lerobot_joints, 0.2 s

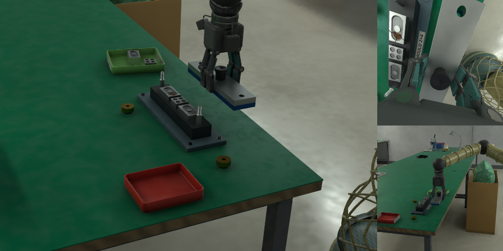R joints 110 33 72 109 104 78 -32, 684 -36 88, 0 0 -100, -97 -24 0, 58. Torso joints 461. Base. Camera 1086 1312 716, -21 -86 -47, -98 21 4
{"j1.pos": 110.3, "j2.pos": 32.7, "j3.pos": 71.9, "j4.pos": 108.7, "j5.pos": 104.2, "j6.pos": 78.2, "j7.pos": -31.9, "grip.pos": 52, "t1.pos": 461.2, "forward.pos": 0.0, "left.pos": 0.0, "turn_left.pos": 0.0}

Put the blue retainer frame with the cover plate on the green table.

{"j1.pos": 108.3, "j2.pos": 32.6, "j3.pos": 70.1, "j4.pos": 109.3, "j5.pos": 101.8, "j6.pos": 75.9, "j7.pos": -31.2, "grip.pos": 43, "t1.pos": 461.5, "forward.pos": 0.0, "left.pos": 0.0, "turn_left.pos": 0.0}
